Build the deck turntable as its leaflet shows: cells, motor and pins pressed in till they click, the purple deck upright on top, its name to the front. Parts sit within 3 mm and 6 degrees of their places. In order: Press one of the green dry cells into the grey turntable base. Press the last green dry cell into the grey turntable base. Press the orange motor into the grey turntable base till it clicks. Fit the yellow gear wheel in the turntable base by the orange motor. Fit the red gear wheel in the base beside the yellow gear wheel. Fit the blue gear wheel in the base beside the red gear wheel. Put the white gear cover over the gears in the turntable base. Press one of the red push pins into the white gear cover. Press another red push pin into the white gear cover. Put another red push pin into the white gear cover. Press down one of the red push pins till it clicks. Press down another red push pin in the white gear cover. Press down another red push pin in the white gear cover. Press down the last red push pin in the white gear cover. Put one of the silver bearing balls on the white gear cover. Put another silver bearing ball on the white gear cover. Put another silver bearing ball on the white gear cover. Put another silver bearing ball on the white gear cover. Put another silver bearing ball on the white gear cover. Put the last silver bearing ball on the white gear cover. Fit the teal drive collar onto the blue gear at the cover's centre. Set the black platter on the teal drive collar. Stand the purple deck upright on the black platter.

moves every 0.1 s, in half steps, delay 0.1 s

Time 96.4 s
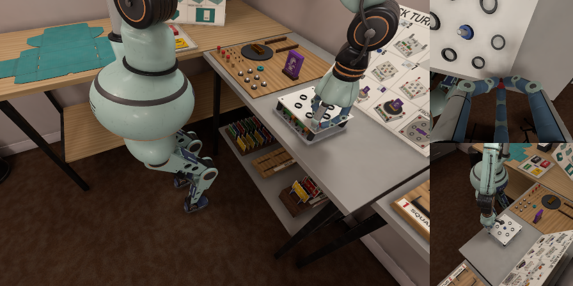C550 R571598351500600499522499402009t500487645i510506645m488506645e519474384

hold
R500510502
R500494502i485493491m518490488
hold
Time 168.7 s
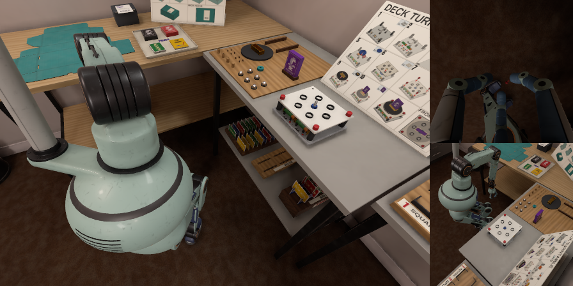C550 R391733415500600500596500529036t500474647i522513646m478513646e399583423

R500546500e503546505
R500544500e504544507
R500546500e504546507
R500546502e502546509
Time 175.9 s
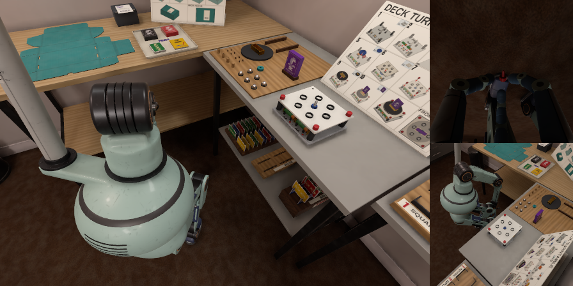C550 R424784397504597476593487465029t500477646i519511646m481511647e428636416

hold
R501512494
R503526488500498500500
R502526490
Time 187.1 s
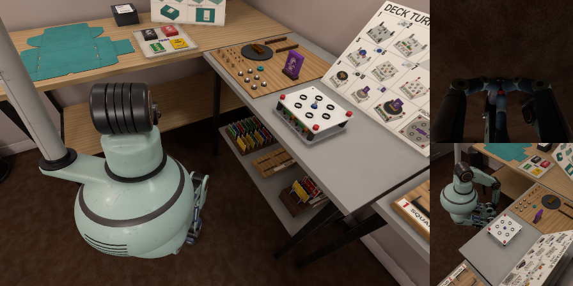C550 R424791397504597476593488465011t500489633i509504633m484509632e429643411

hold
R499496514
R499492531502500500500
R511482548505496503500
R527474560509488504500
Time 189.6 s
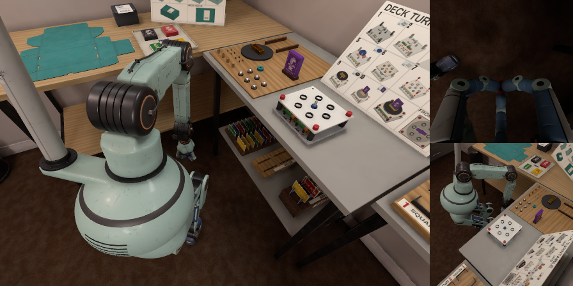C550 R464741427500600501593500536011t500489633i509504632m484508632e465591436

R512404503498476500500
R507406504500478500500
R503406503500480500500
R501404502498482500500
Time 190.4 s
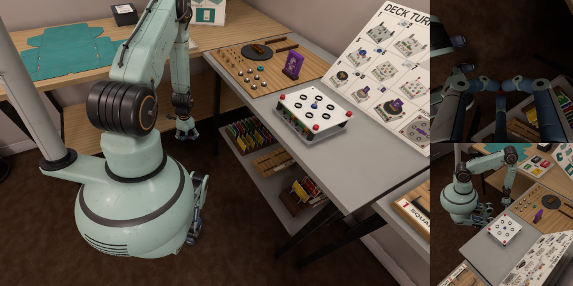C550 R466698428500600501577500563011t500489633i509504632m484508632e467549431

R501404502498490500500
R501404504500492500500
R501406504500494500500
R500406502498496500500
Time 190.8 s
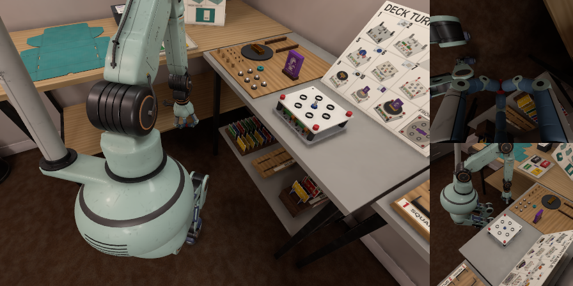C550 R466676428500600501572499569011t500489633i509504632m484508632e464527420

R500406502498496501500
R501404502
R501404502500498500500
R499402504500498500500
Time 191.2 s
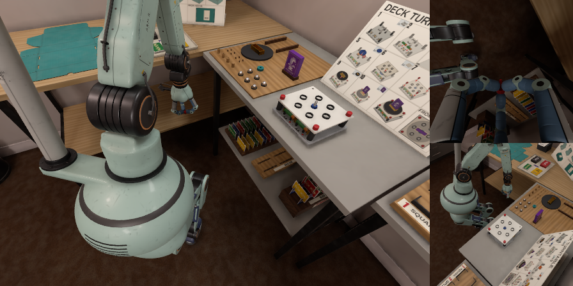C550 R467655429500600501570500571011t500489633i509504632m484508632e461509405

R499404504
R501406502498498501500
R501414502
R500432502
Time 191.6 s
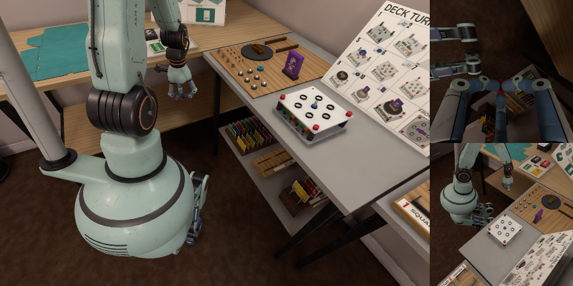C550 R467634429500600501569499573011t500489633i509504632m484508632e456496386

R500452502
R500474502
Ri498499499m504498498
Rt500502498m503498498
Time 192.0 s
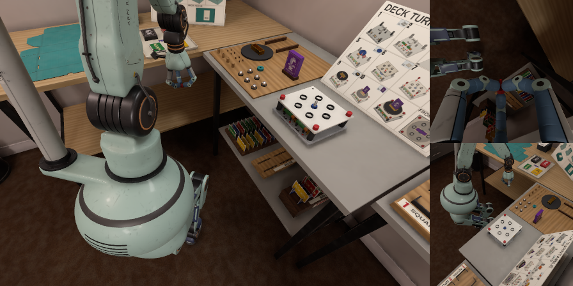C550 R467623429500600500569500573011t500489633i509504632m484508632e454492377

hold
hold
R500496500
R500486500e500486498
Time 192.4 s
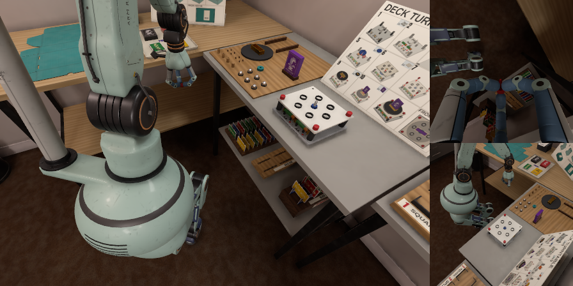C550 R467623429500600500569500573011t500488633i509504633m484508632e454492377

R500472500e500470500
R502462500e500460500
R502454500e499456494
R500452500e498458491
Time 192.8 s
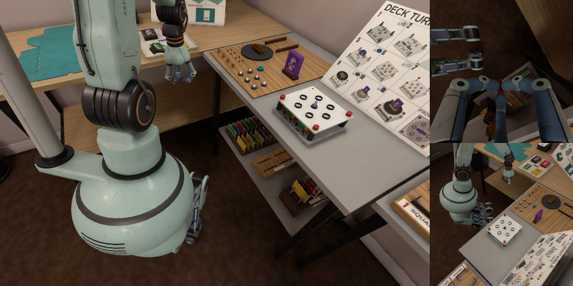C550 R467616429500600500569500573011t500488633i509504633m484508632e454486376

R500456502e499460494
R500464502e500462500
R500464500e500462500
R500462500e499462498
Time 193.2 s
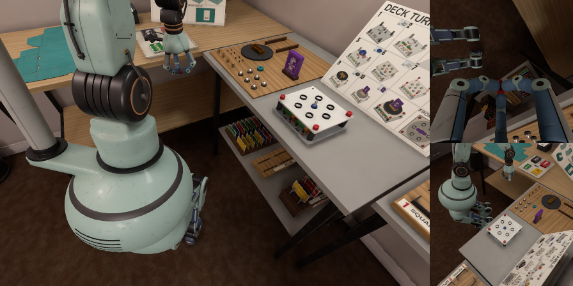C550 R467607430500600500569500573011t500488633i509504633m484508632e454477375

R500464500e500464500
R500462502e500462500
R500462502e500460500
R500462500e500460500
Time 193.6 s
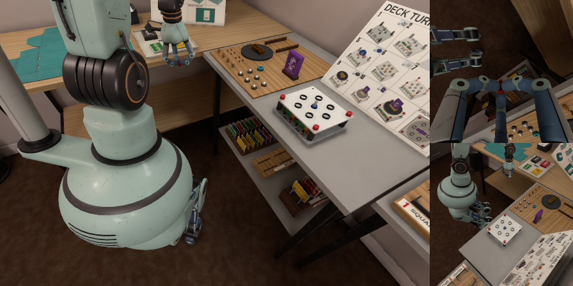C550 R467598430500600500569500573011t500488633i509504633m484508632e454469375

R500462500e500460500
R500460500e500460500
R500460500e500458500
R500464500e501458504
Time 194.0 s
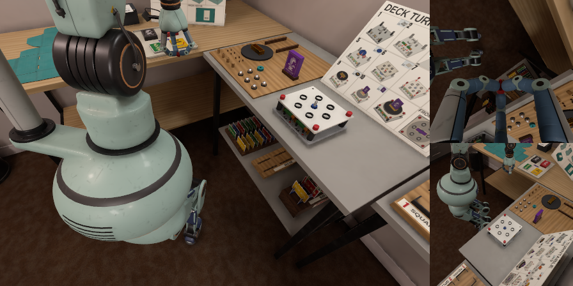C550 R467590430500600500569500573011t500488633i509504633m484508632e454460375

R500476500e503462515
R500488498e503474513
hold
hold
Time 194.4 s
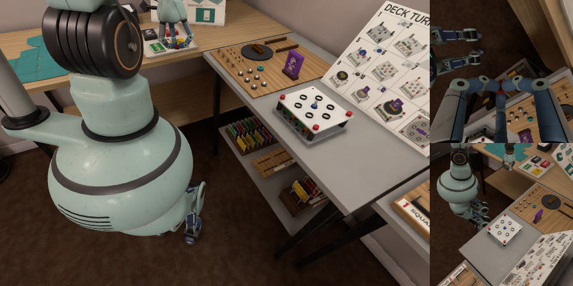C550 R467584430500600500569500573011t500488633i509504633m484508632e454453377

hold
hold
hold
B502501497
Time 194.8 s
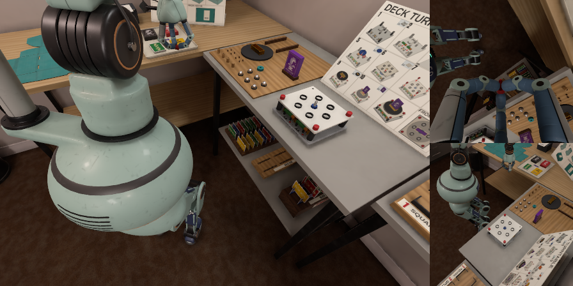C550 R467584429500600500569500573011t500488633i509504633m484508632e454453377

R500500500 B505502489
B510504479
B514506468
B519508458
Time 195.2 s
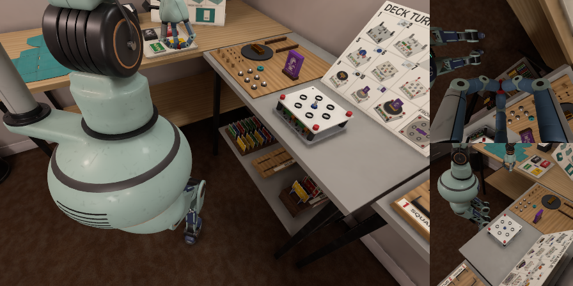C550 R469584431500600500571500570011t500488633i509504633m484508632e455453379

B523509449
B527511442
B530512435
B532512429
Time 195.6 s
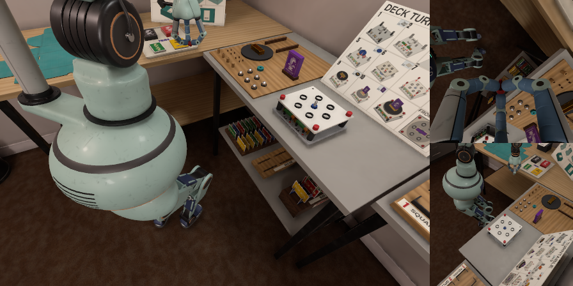C550 R479584437500600500581500559011t500488633i509504633m484508632e457453388

B534513425
B536513422
B536513422
B535513423
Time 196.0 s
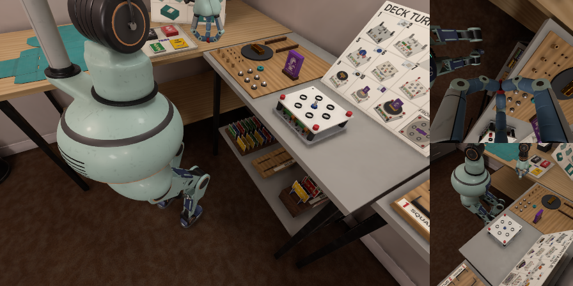C550 R496584444500600501592500539011t500488633i509504633m484508632e464453401

B534513425
B533513427
B531512433
B529511437
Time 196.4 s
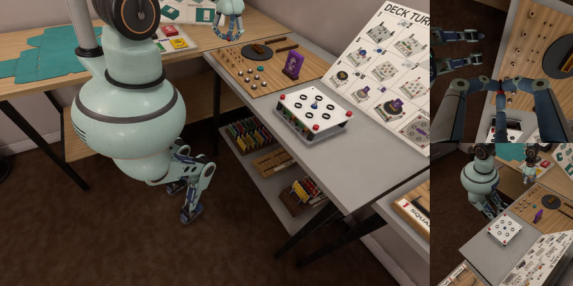C550 R515584447500600500599500517011t500488633i509504633m484508632e473453413

B525510445
B521509453
B517507461
B513505472
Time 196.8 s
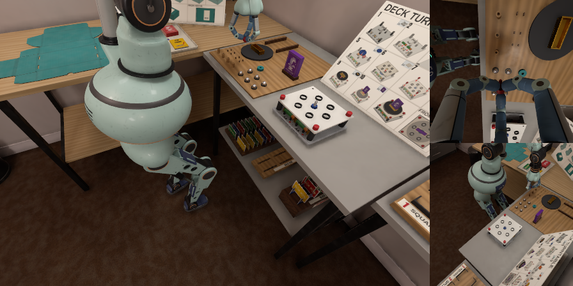C550 R529584447500600501600500500011t500488633i509504633m484508632e482453420

B508504482
hold
hold
hold
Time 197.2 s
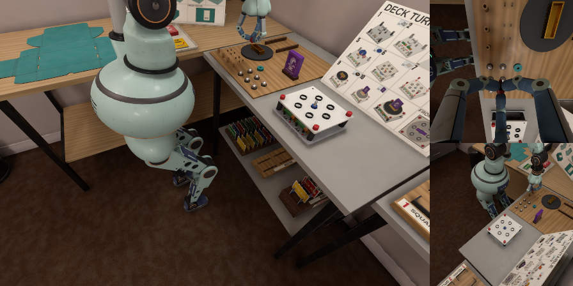C550 R534584446500600500600500493011t500488633i509504633m484508632e485453422

hold
hold
hold
hold
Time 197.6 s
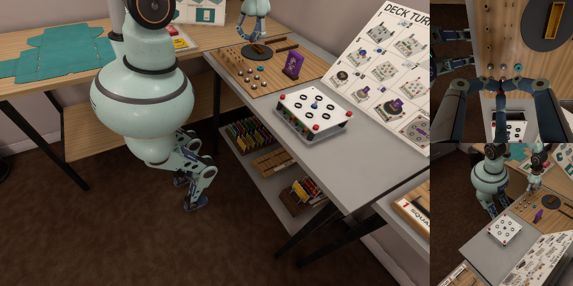C550 R533584446500600500600500494011t500488633i509504633m484508632e485453422

R513506507498500500500
R529514517496500499500
R550526530495500497500
R567534540493500494500
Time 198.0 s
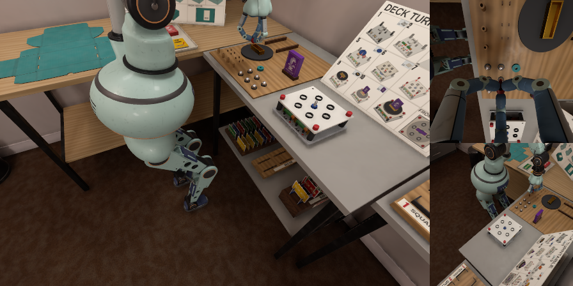C550 R536585447500600499600500494011t500488633i509504633m484508632e488454424

R579540547491500494500
R584544553489500493500t500503497m504497498
R586546553489500493500t500504497i497499498m504496498
R585544551491500494500
